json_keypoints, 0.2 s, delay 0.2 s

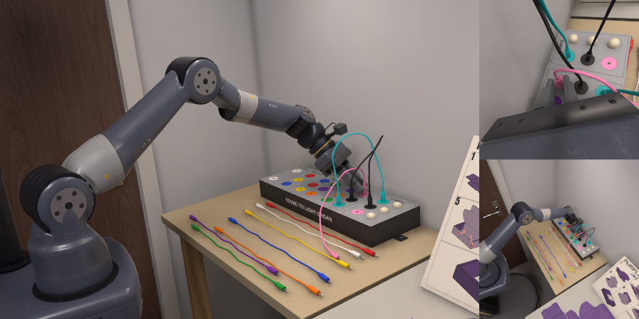R 759 40 78, 42 -54 -73, -78 -62 0, 19. Base. Camera 61 -956 554, 34 89 -30, 91 -39 -11
{"arm": {"points": [708.3, 104.4, 165.2, 774.2, 52.0, 77.5, 743.6, 27.8, 77.7]}, "base": [0.0, 0.0, 0.000]}

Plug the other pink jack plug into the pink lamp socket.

{"arm": {"points": [692.7, 121.7, 188.5, 758.1, 69.6, 100.3, 727.7, 45.1, 100.9]}, "base": [0.0, -0.1, 0.000]}
